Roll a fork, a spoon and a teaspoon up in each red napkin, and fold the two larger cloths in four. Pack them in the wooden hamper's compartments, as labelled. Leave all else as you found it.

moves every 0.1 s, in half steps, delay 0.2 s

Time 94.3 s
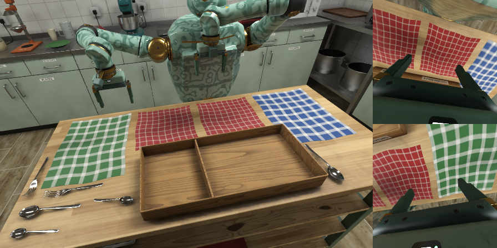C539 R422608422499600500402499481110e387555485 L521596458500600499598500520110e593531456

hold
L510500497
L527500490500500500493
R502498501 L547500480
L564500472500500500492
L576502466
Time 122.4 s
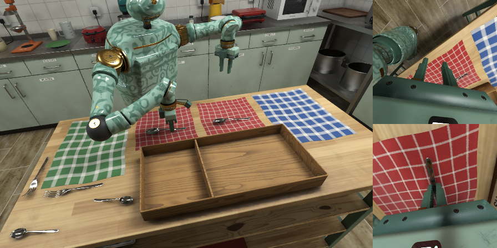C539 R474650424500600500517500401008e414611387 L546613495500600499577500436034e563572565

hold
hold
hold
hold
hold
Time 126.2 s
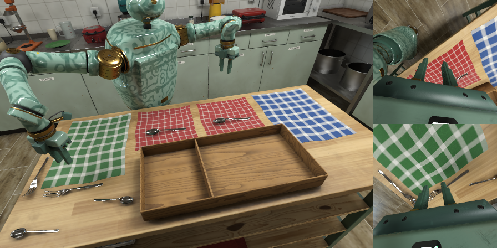C539 R382628364501600500598500479030e344559424 L546613495500600499577500436034e563572565

R422524515500476500500e476524540
R423528521498476499500
R425530525499478502500
R431528527499480502500
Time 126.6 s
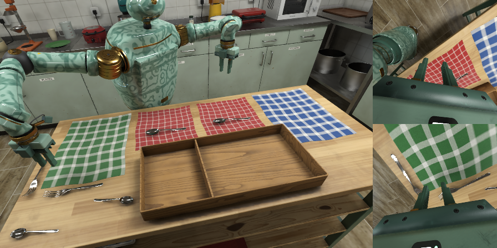C539 R365633366500600500600500497030e339562431 L546613495500600499577500436034e563572565

R440526526500482500500
R450520521500486500500
R465514514499490502500
R481506509
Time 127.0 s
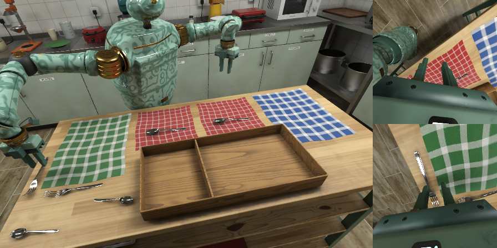C539 R350639371501600500599499513030e335567440 L546613495500600499577500436034e563572565

R495502504500498500500
hold
hold
R500512500
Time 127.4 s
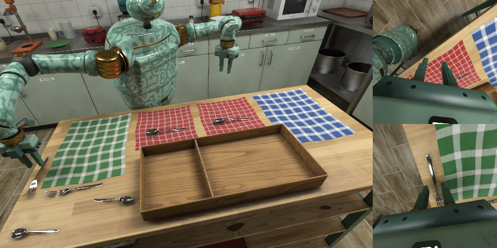C539 R346642374500600500598500518030e334569443 L546613495500600499577500436034e563572565

R500526500502502501500e499518494
R500532500
R500530500
R500518500
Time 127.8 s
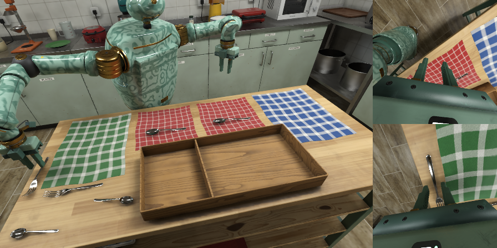C539 R346644374500600500598500517030e334571442 L546613495500600499577499436034e563572565

hold
hold
hold
hold
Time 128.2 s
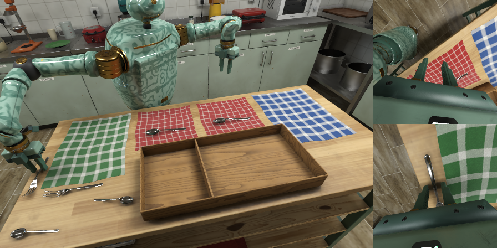C539 R346649373500600500599500517030e334573441 L546613495500600499577499436034e563572565

hold
R499502502
R499504502
R500506500
R500506500499500502500
R499506502
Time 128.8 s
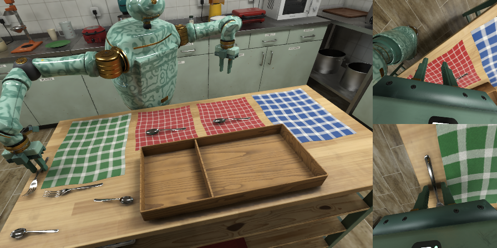C539 R346649373500600500599500517030e334573442 L546613495500600499577499436034e563572565

R500506503
R500506500
R500500500
hold
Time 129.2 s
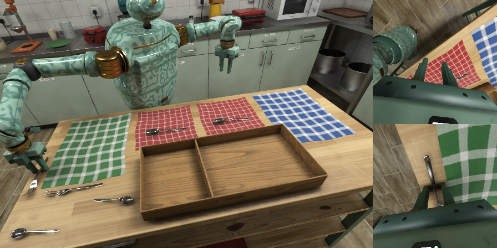C539 R346651374499600500599501517031e334573441 L546613496500600499577499436034e563572565

hold
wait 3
R500500500500500500469
hold
hold
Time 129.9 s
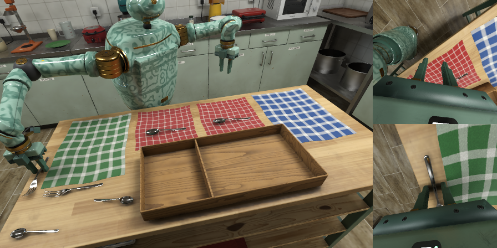C539 R346651374499600500599501517030e334573441 L546613495500600499577499436034e563572565

hold
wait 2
R500482500
R503462500500502497500
R507446497
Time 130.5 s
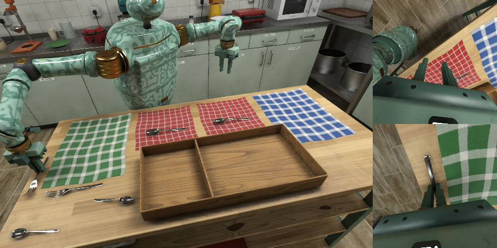C539 R346651373499600500599501517008e334573441 L546613495500600499577499436034e563572565

R512440494498504499500
R527446490500512500500
R544456483501520498500
R564462477501524498500
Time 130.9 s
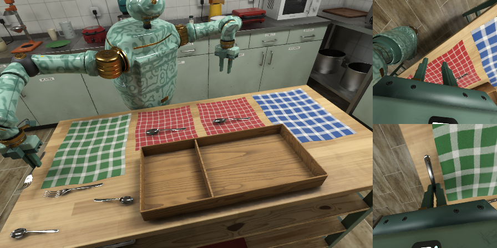C539 R347640373500600499599500515008e335568442 L546613495500600499577499436034e563571565

R579466473500524500500e519476457
R593470473500524500500e522482449
R601474476501524498500e525484444
R599482485501524498500
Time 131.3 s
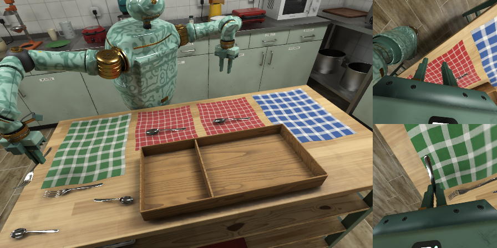C539 R360631368500600500600500498008e338561435 L546613495500600499577499436034e563572565

R597486496500526500500
R591490507500528500500
R585494515501530498500
R585496519501532498500
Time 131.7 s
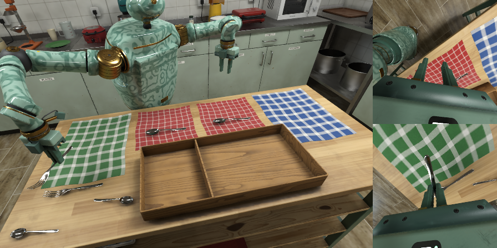C539 R382627364500600500598500479008e344557424 L546613495500600500577499436034e563571565

R585496522500532500500
R587496523500532500500e522508462
R587498526501532498500
R586498528501532498500
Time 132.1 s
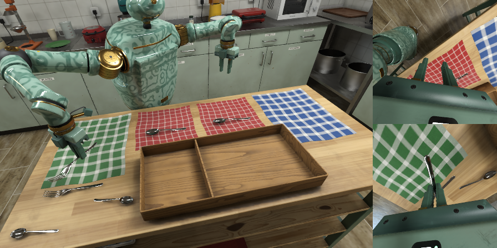C539 R402626368499600500590500457008e350555416 L546613495500600500577499436034e563571565

R586498528500532500500
R583498528500532500500
R582498530500532500500
R579498530500532500500
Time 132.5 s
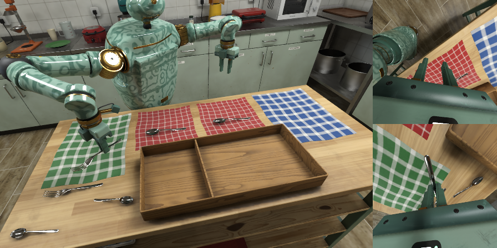C539 R421626374499600500577500436008e357559405 L546613495500600499577499436034e563571565

R575500532501532498500e559636446
R569502537501528498500e572638455
R569500545500522500500
R568502559499520502500
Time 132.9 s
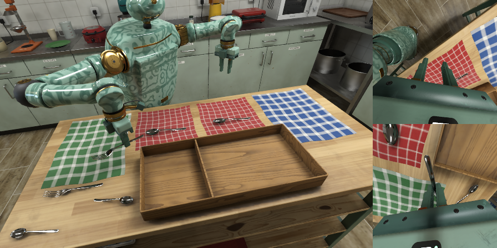C539 R439626381500600500560500420008e368580393 L546613495500600500577499436034e563571565

R565506571499520502500
R560510580500520500500
R555512584501522498500
R551514583501522498500
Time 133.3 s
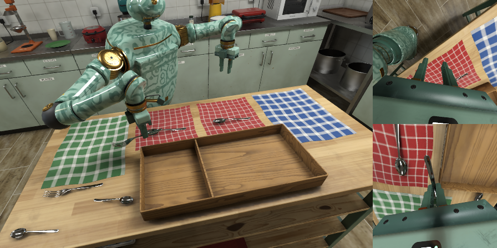C539 R454627393499600499546500411008e386595386 L546613495500600500577500436034e563572565

R546516580502522501500
R542520572502520501500
R536524563501520498500
R528536550501518498500
